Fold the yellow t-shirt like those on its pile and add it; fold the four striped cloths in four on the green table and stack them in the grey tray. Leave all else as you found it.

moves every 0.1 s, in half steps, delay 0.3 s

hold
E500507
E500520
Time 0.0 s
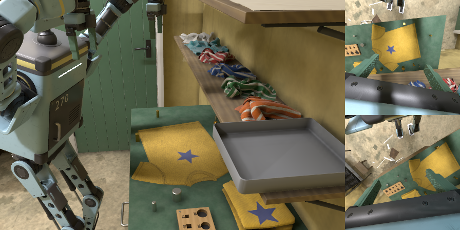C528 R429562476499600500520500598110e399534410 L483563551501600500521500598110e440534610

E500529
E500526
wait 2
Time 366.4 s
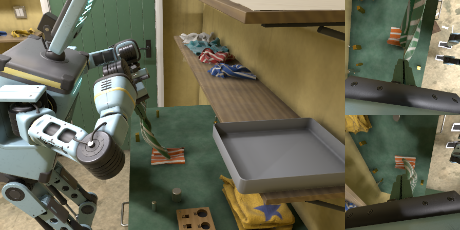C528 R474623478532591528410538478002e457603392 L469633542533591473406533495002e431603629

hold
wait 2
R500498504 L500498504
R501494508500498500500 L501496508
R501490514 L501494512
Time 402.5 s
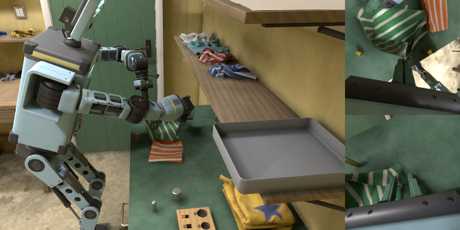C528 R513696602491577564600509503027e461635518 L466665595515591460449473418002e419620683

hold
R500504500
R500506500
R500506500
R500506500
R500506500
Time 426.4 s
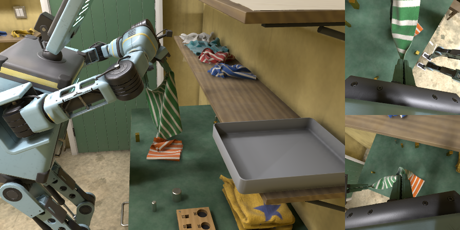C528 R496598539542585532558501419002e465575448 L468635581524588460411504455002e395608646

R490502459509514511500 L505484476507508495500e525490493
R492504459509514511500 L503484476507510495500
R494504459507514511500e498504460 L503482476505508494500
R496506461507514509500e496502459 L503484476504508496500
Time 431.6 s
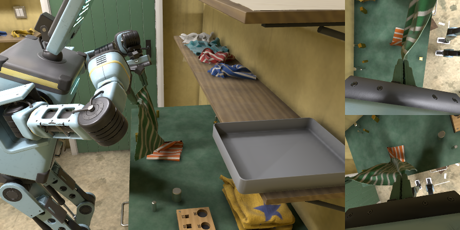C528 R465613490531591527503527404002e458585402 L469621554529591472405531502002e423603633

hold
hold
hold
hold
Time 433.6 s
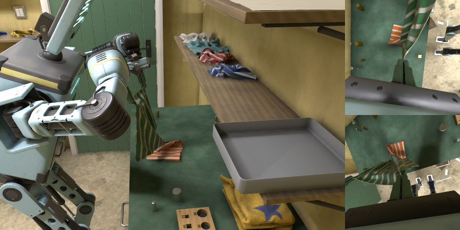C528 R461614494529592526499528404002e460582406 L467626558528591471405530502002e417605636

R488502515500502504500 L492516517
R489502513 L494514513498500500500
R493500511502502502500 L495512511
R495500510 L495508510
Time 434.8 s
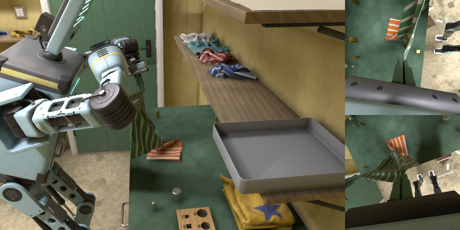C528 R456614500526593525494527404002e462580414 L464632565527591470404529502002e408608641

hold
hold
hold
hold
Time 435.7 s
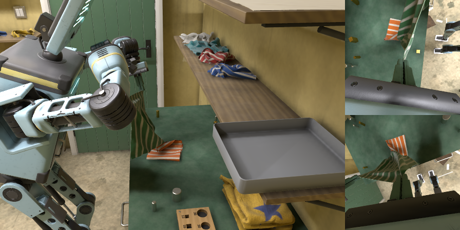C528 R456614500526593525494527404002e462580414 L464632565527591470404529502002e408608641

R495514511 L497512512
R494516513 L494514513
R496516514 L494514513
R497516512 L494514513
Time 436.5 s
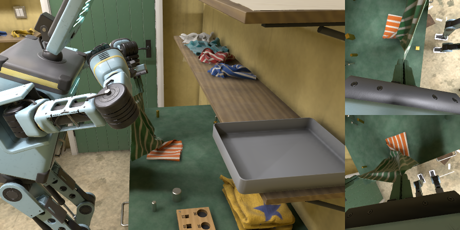C528 R455620504526593525494527404002e464582418 L462637569527591469404529502002e402609644

R499508506 L497508506
R500506504 L498506504
hold
hold
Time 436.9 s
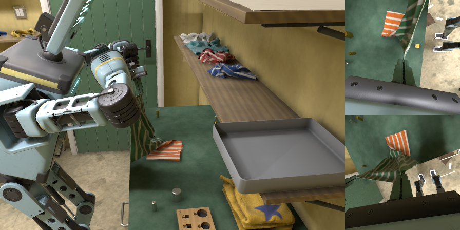C528 R454623507526593525494527404002e465583421 L462640571527591469404529502002e398609645

hold
R500500500
hold
hold
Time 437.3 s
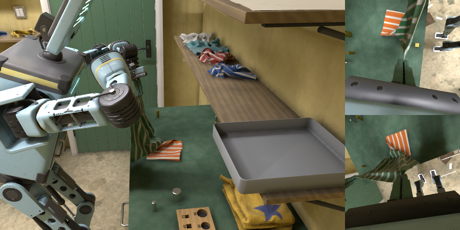C528 R454624507526593525494527404002e465583422 L461641572527591470404529502002e397609645

hold
hold
R504494502500500498500 L502498500498500502500
R512490503500498498500 L502498500498498502500
R518484504500496496500 L502496500498496502500
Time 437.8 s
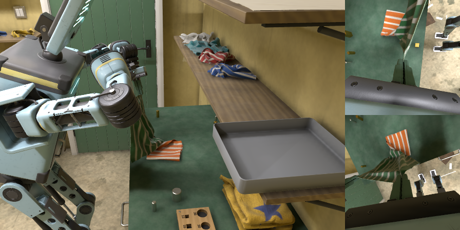C528 R454624508526593525494527404002e465583422 L461641572527591470404529502002e398609645

R524480505500494496500 L504496500498496502500
R531474507499490494500 L506494501498494502500
R537472510499490494500 L506494503496492502500
R539472514499490494500 L506494503496492504500
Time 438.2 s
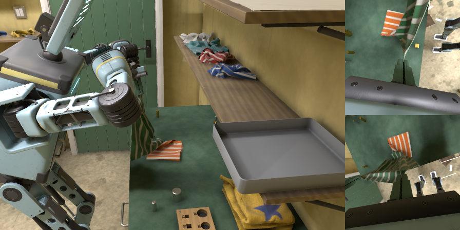C528 R457621508527593526497528404002e465583422 L462640572526591469404527500002e398609645

R540474517499488492500e498488502 L506496503496492504500
R542478517499486492500 L506498503496492504500
R544482519499486492500 L506498505496492504500
R544488521499486492500 L505500507493490505500
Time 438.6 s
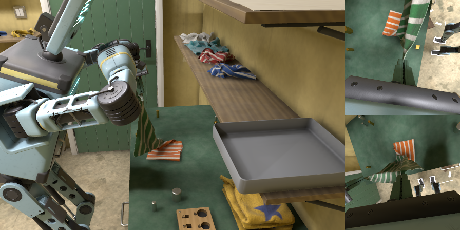C528 R465615511529592527506527404002e465581422 L463639572526591467403525493002e398609645

R544492523497486490500 L507500509493486505500
R544494525495484489500 L507500509493486507500
R543494527495484489500 L505500511493486507500
R541494529497484490500 L505502513493486505500
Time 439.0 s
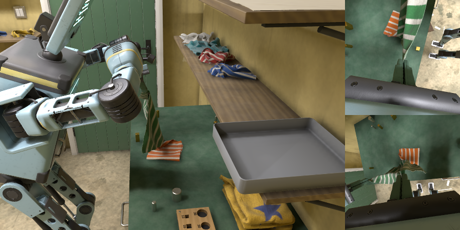C528 R475611515531590529518525405002e465580424 L464638574525590465403521485002e398609645

R539494530497484490500 L505502513493486505500
R539494532497486490500 L504502515493488507500
R538496534495486489500 L504502515493488507500
R536498534495484489500 L505502513493486507500
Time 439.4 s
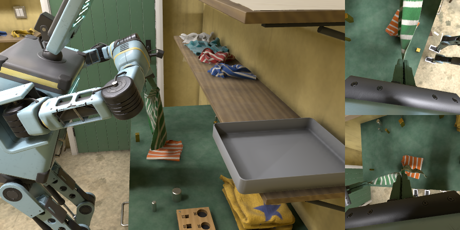C528 R484610521534589530531520407002e466581429 L466639576525590463405516474002e396609646

R534498536497484490500 L503502508495486508500
R534500536497484490500 L503502508495486508500
R532502538497484490500 L503502508495488506500
R530502539497484490500 L503502508495488506500
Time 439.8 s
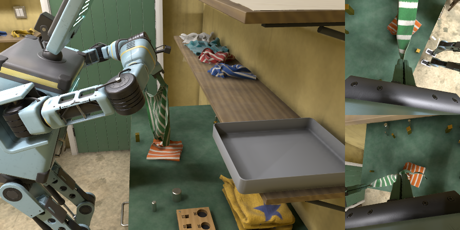C528 R492610529537587531543514411002e467581436 L467639579524589461407509464002e395609646

R530502541497484490500 L503504508495488508500
R528504541497486490500 L503504506495488508500
R527506543497486490500 L503504506495488508500e496494502
R525506543497484490500 L503506508495488506500
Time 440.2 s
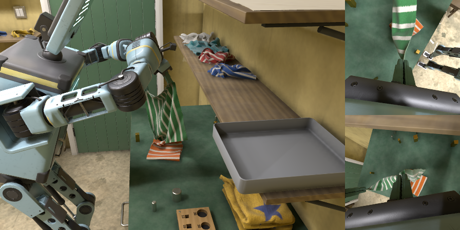C528 R499610537539585534554508416002e467582443 L467639581523589460411503455002e394609646

R525508543497484490500 L503506510495488506500
R526512541499486492500 L503508508495488508500
R524514541503488492500 L503508510495488508500
R522520539505490494500 L503510510495490506500
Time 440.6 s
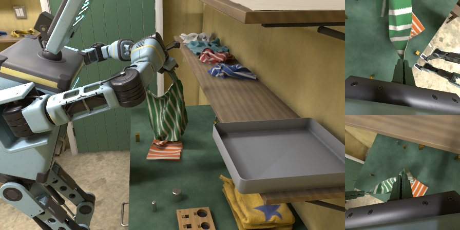C528 R505611546541583537564502423002e466582452 L468641582522588459415497447002e393608646

R518524536505490494500 L501510510497490506500
R517524532504492496500 L501510510497492506500
R513520526504494496500 L501510510498494504500
R508516517502494496500 L501508508500496502500
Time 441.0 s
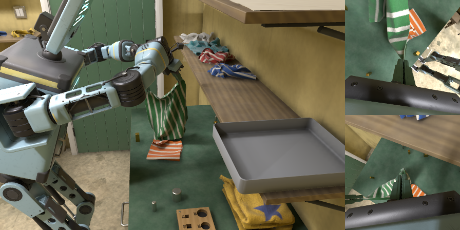C528 R510615555542581541570500429002e466586459 L469643585521588458420491441002e392609647

R505512513 L500504504500496502500
L500502502
hold
R500500500
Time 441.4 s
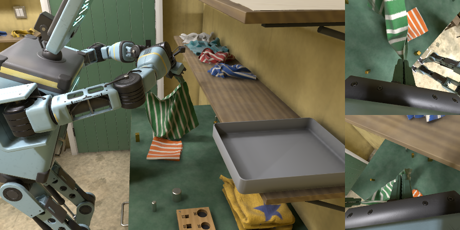C528 R513620560542579545574500432002e466590463 L469645586521588458423488438002e391609647

hold
hold
R500500500500498500500
hold
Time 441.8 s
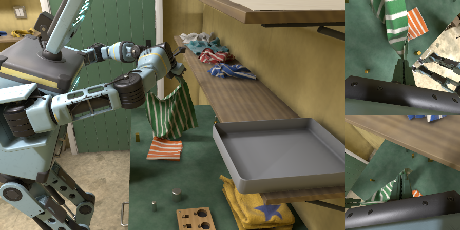C528 R513620561542579545574500432002e465590464 L469645587520588457423488437002e391609647

hold
hold
hold
hold
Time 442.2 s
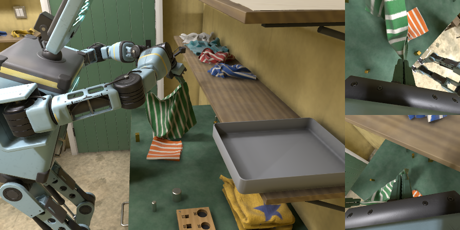C528 R513620561542579546574500433002e465590464 L469645587520588457423488437002e391609647

hold
hold
L500500498
R500500498 L500500496 B500501500
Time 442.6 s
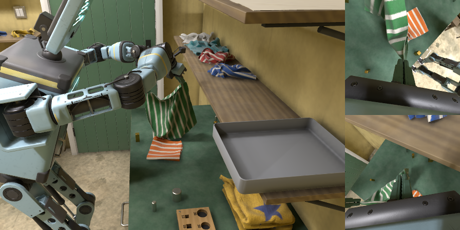C528 R513620561542579546574500433002e465590464 L469645587520588457423488437002e391609647

R501500494 L500500496 B500502500
R499500494 L499500494 B500503500
R499500492 L499500492 B501505500
R501500490 L501500490 B501506500
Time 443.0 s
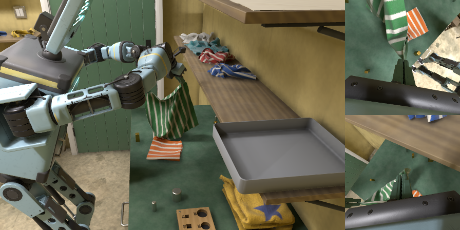C528 R513620561542579546574500433002e465590464 L469645586520588458423488437002e391609647

R501502488 L501500488 B501506500
R500500486 L500500486 B500507500
R500498482 L500500484 B500508500
R500500482 L500500482 B501509500
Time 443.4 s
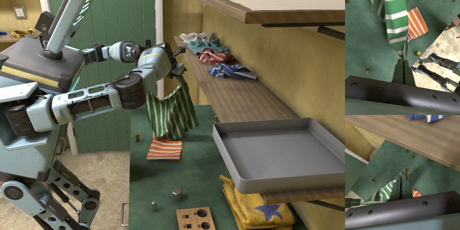C528 R513620561542579546574500433002e466590464 L469645587520588457423488437002e392610649

R500502482 L500500482 B501510500
R502502480 L502500480 B501510499
R500500478 L500500478 B501511499
R499498474 L499500474 B502512500
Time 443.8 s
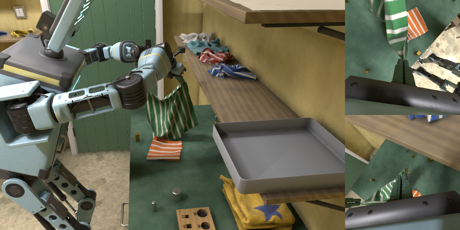C528 R513620561542579546574500433002e467590463 L469645586521588458423488437002e394610652

R499500474 L501500474 B502513500
R501502476 L501500474 B501513500
R501502474 L501500474 B501514500
R499498470 L499500472 B501515500
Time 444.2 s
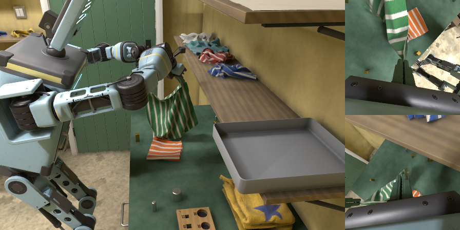C528 R513620560542579546574499433002e468591463 L469645586521588458423488437002e397611655

R499498470 L499500470 B501515500
R501500470 L499502470 B502515500
R501500468 L501500468e523498492 B502516499
R501502468e500498466 L501500468 B502516499
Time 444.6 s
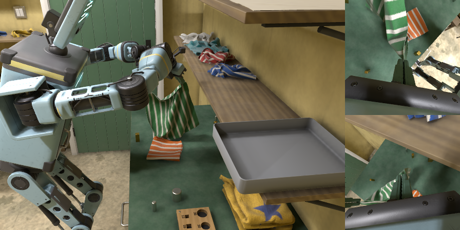C528 R513620560542579546574499433002e468591463 L469645586520588457423488437002e401612660

R499500468 L499498468 B502516500
R499496468 L500498466 B502517500
R500502466500500502500 L500502466 B501517500
R499502468 L501500468 B501517500
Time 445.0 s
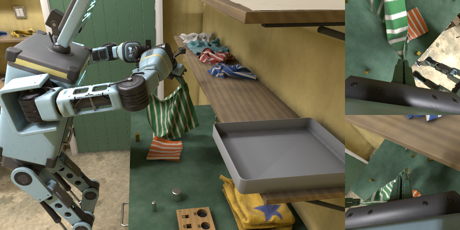C528 R513620560542579545574499433002e469591462 L469645586520588457423487437002e407612665

R500500466 L502500466 B502517500
R500500466 L500500466 B502517499
R501500468 L500500466 B502517499
R501500468 L500500466 B501517500
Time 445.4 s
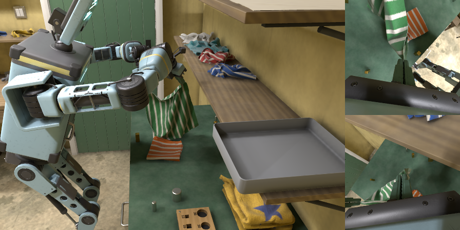C528 R513620560541579546574500433002e468591463 L469645586520588457423488437002e412613670

R499500468 L499500468 B501516500
R499500468 L499500470 B502516500
R502500466 L501500468 B502516500
R501502468 L501500468 B502516500
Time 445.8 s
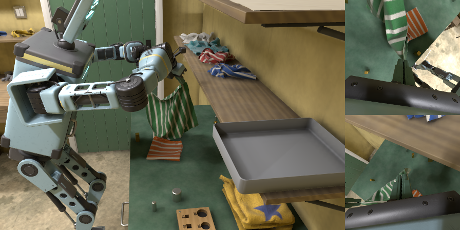C528 R513620560542579545574500433002e467592463 L469645586520588457423487437002e418614673

R499500472 L501500470 B501515499
R499498472 L499498472 B501514499
R501500472 L499500472 B501514500
R501500472 L501500472 B502514500
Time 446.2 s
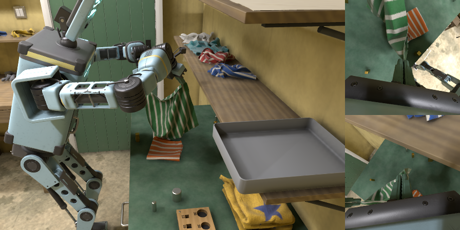C528 R513620560542579545574500433002e466593464 L469645586520588457423487438002e424615676

R500502476 L501500474 B502513500
R500500476 L500500478 B501512500
R500500476 L500500478 B501511500
R498500478 L500500478 B501511500
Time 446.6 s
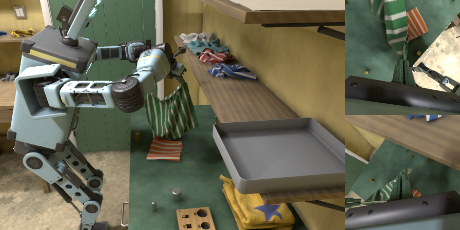C528 R513620560542579545574500432002e464594465 L469645586520588457423487438002e429616678

R500500480 L500500480 B501510500
R502500482 L500500484 B501509500
R500500484 L500500484 B501508500
R499500486 L500500484e511492491 B501507500
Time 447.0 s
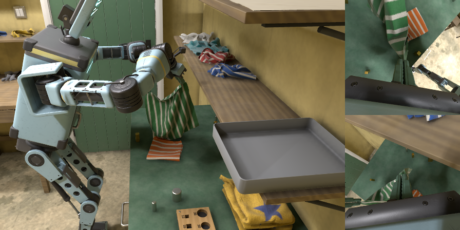C528 R513620560542579545574500432002e462595466 L469645586520588457423487438002e432616680

R501500488e493494487 L501500486e509492491 B500506499
R501500490 L501500490 B500505499
R499498492 L499500492 B500505500
R499502492 L499500494 B501504501
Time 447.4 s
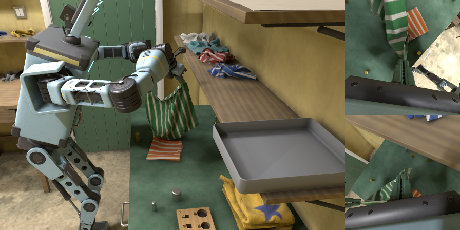C528 R513620560542579545574500432002e461595466 L469645586520588457423487438002e435616681

L500500496
B500501500
R500500496 L500500496
hold
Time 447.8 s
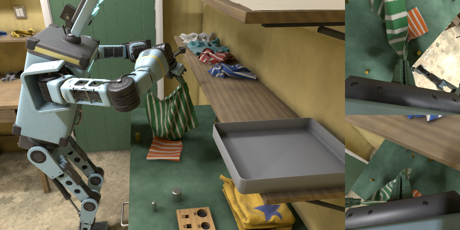C528 R513620560542579545574500432002e460594467 L469645587520588457423487438002e436616681

hold
hold
hold
hold
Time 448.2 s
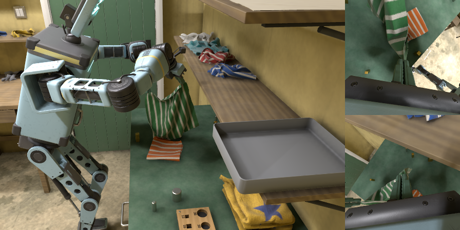C528 R513620560542579545574500432002e460594466 L469645586520588457423487438002e436616681

hold
hold
hold
hold
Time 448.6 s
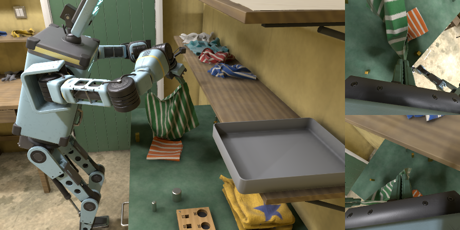C528 R513620560542579545574500432002e460594466 L469645586520588457423487438002e436616681

hold
R504498498502500498500 L500500500500498502500
R510498497502502496500 L500500500500496502500
R515498495504504496500 L502502500500492504500
R519498496507506495500 L502502500500490504500
R525496495509506491500 L502502498501488506500
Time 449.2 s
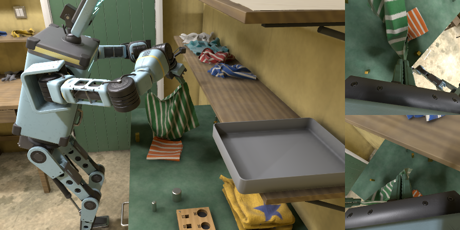C528 R513620560542578546574500432002e460595466 L469645586520588457423487437002e436616681

R527496495509506491500 L502502498501488506500
R527496495507508491500 L502502500499488506500
R523496494507506493500 L502502500499488506500
R516496498507504495500 L502502500500492504500
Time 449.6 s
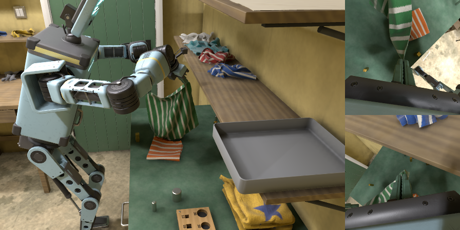C528 R518619559547574548571500430002e459596465 L469645586520589459428485432002e437616680

R512498497504504496500 L500502500502496502500
L500500500
L500500500500498502500
L500500500
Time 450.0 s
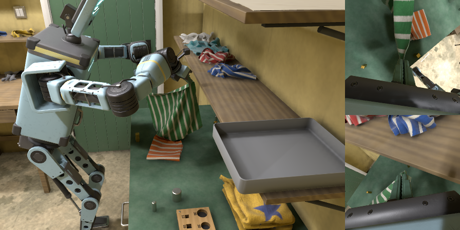C528 R523619558553569549568500426002e459598464 L470645586520590460434482427002e438616680

hold
hold
hold
hold
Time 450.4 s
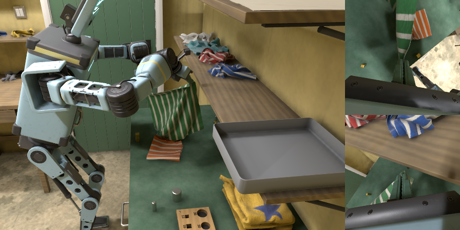C528 R523619558554568549567500426002e459598464 L470646586519590461436481426002e438615679

hold
hold
hold
hold
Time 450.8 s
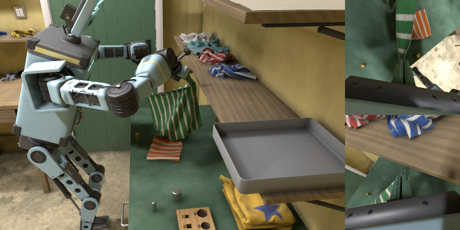C528 R523619558554568549567500426002e459598464 L470646586519590461435481426002e438615679

hold
hold
hold
hold
